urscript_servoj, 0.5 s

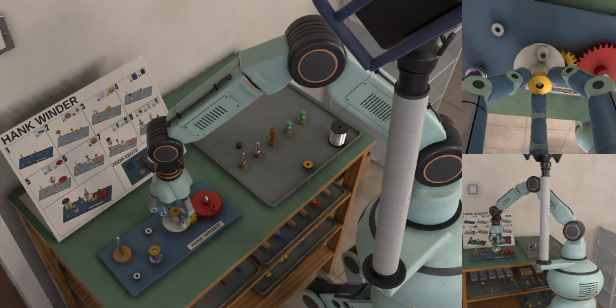R joints -51 37 89 -9 49 167, 329 434 92, 0 0 -100, -33 -94 1, 22, tips 0 -18 147, 17 10 147, -17 9 147. Torso joints 252. Base. Camera -310 821 1162, 49 -43 -76, -66 -75 0
servoj([-0.8945, 0.6486, 1.5501, -0.1621, 0.8570, 2.9061])
rq_move(215)
set_thumb([0.000, -0.018, 0.147])
set_index([0.017, 0.010, 0.147])
set_middle([-0.017, 0.009, 0.147])
set_torso([0.252])
set_base([0.000, 0.000, 0.0000])

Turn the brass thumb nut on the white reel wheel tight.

servoj([-0.8932, 0.6478, 1.5508, -0.1583, 0.8554, 1.9102])
rq_move(193)
set_thumb([0.000, -0.025, 0.146])
set_index([0.022, 0.012, 0.147])
set_middle([-0.022, 0.012, 0.146])
